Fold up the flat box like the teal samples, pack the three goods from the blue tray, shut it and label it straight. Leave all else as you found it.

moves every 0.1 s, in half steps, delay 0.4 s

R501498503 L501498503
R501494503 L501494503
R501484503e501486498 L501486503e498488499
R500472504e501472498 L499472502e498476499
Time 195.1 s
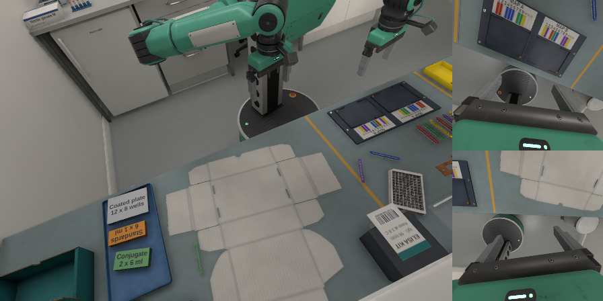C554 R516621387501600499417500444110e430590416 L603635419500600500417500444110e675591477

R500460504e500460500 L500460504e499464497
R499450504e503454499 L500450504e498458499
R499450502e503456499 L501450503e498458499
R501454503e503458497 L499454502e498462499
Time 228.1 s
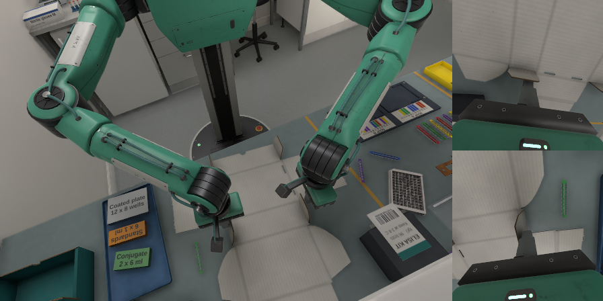C554 R474658301500600498403500475000e393579345 L538658315501600500475500597016e589579390

R567506591483500495500 L496502499516500504500
R557510600483500495500 L496502499516500504500
R544512606483500495500 L498500499514500503500
R539514608483498495500 L497498501508500501500
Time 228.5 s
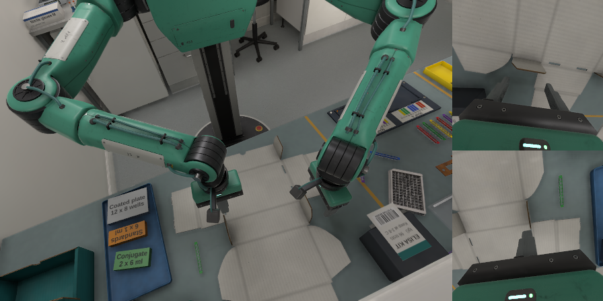C554 R482650312503599486403500475000e392575344 L542659315499600506475494597095e587581389

R536516609483500495500e548520500 L497498503
R536518609483500495500e562520501 L489500500
R539516608483500495500 L482502497
R539516608483500495500 L475502497
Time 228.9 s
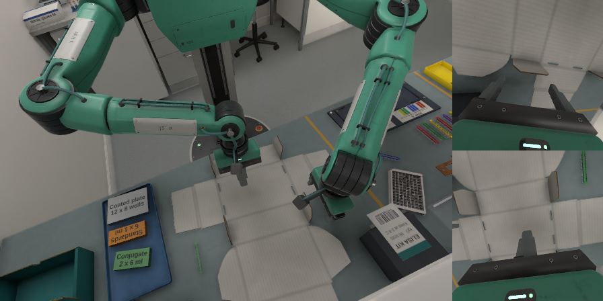C554 R493652332507596473403500476000e400578344 L542660314496599516476483596096e582582387

R537516607483500495500 L475500497
R537516607482500497500e593540520 L475500497
R542520601482500497500e599540527 L477500497
R556532570483500495500e597538532 L486498499
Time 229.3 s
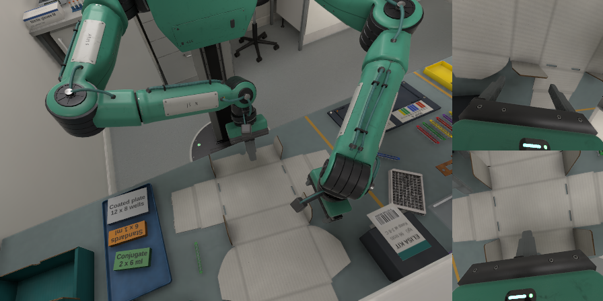C554 R501656355510591460403500475000e414583344 L539660314496598517476483595096e580583385

R566538535484500496500e584534533
R546526510490500498500
hold
hold
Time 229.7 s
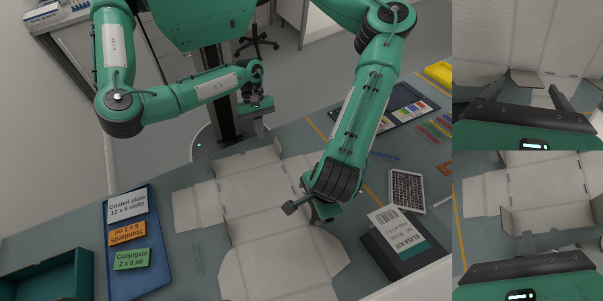C554 R510660376512585449403499476000e434592350 L534661313496599517476483595096e577583384

R496498500
hold
hold
hold
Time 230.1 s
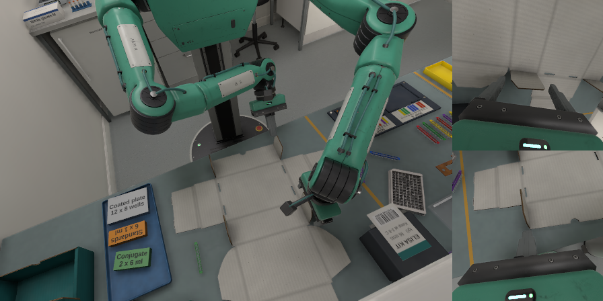C554 R518664378513582444403499476000e441594353 L534661312496599517476483595096e577583384

L500498500
hold
L497498501
hold
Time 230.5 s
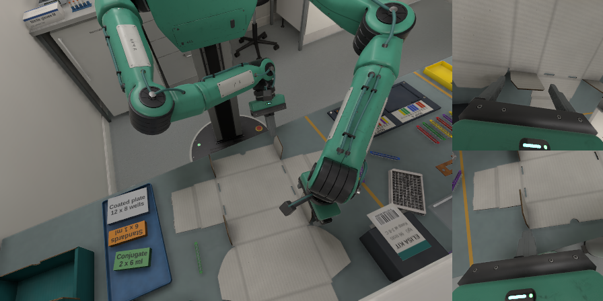C554 R518664378513582444403499476000e441594353 L534661312496599517476483595096e577583384

hold
R500500496 L496500505500500500494
R500502489 L493500508
R499502487 L490500509
R499502487501502498500 L490500509500502500500
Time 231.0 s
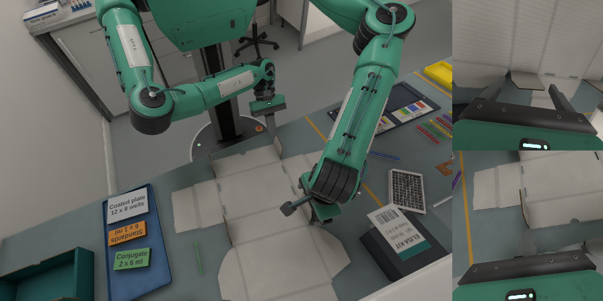C554 R518664378513582444403499476000e441594353 L534661312496599517476483595096e577583384

R499502487 L490502509
R498502488 L493502508
R499500491
L495500507
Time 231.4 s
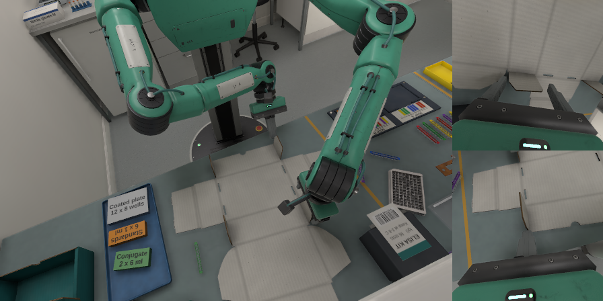C554 R518665375513582444403500476000e439594352 L533661313496598517476483596090e577584384

hold
hold
R498496495 L497500507
R498492495 L497496507
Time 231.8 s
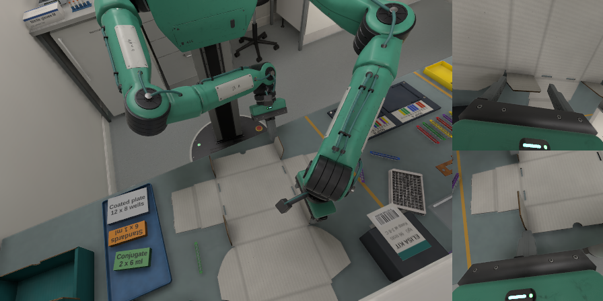C554 R518666374514582445403500476000e438595352 L532661314496599516476484596090e577584384

R499486491 L496490511
R501480486 L496484516
R503474477e495476491 L494478521
R503470471496502499500 L492474525504502501489
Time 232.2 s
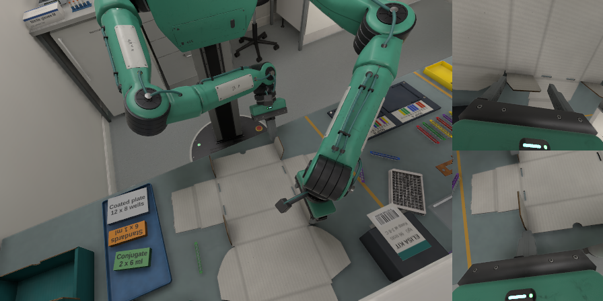C554 R518665374514582445403500476000e438594352 L532661314496599516476484596090e578584384

R505468461488502497500 L491472529
R508470452483500495500 L492474531504500501476e515484506
R509476445478500496500 L491480533
R510480444476500495500 L492490536504500500487
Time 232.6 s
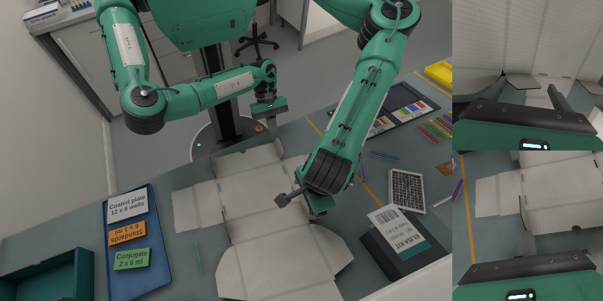C554 R519660371514582444403500476000e438590350 L532657316496599515477484596088e580581385

R509486445476500495500e503484497 L490494537
R509492445476502495500e505486498 L491500539
R507502449480502496500e504494500 L490504541
R504510457484500496500e502500501 L489508545
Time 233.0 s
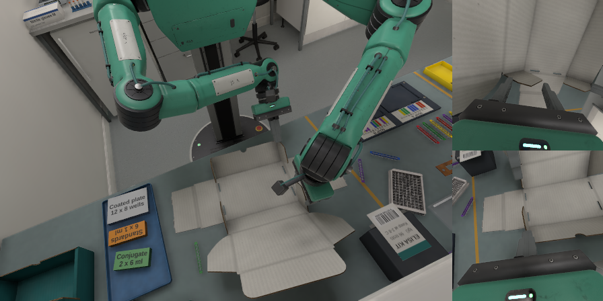C554 R521654362516573434403500476000e438586349 L530651321496599515477484596052e585578387

R503516460490500498500 L488514547498500499500
R503520467 L489518545494500500497
R500520478 L492516531494502500500
hold
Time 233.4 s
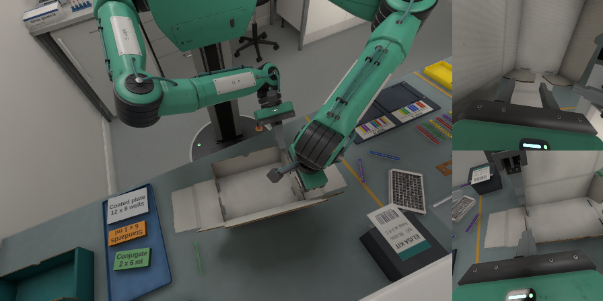C554 R523652353519562424403501477000e439583349 L529651329496599516477484596052e589578390

L496508509504500500500
hold
hold
hold
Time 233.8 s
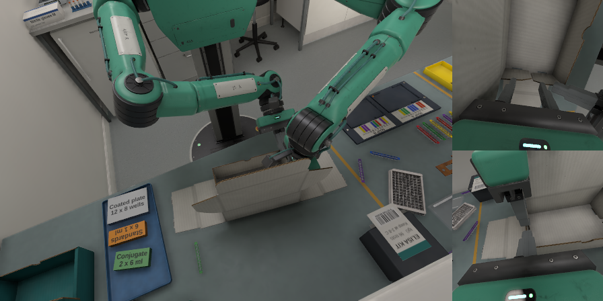C554 R524652348519560422403500477000e438583349 L527653334497600509477490597050e592578393

R497516501 L496508509498502499510
L495512513491502496500
R497516501 L496518511485502494500
R497512501 L496520505486500497500
R495498507 L497518503492500499500
